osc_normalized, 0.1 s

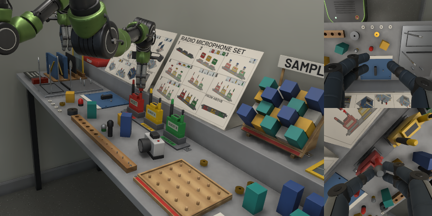R 544 113 157, -6 -8 -100, -62 -78 10, 12, tips 0 -14 145, 12 16 146, -12 15 146. L 328 399 272, 0 -1 -100, 11 99 -1, 31, tips 0 25 145, 12 -23 147, -12 -24 146. Base. Camera -111 -848 501, 59 73 -36, 79 -60 8

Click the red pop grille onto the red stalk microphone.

[0.000, 0.000, 0.000, 0.000, 0.000, 0.000, 1.00, 0.000, -0.005, 0.007, 0.000, 0.000, 0.000, 0.000, 0.000, 0.000, 0.000, 0.000, 0.000, 0.000, 0.000, 0.000, 0.50, 0.000, 0.000, 0.000, 0.000, 0.000, 0.000, 0.000, 0.000, 0.000, 0.000, 0.000, 0.000]
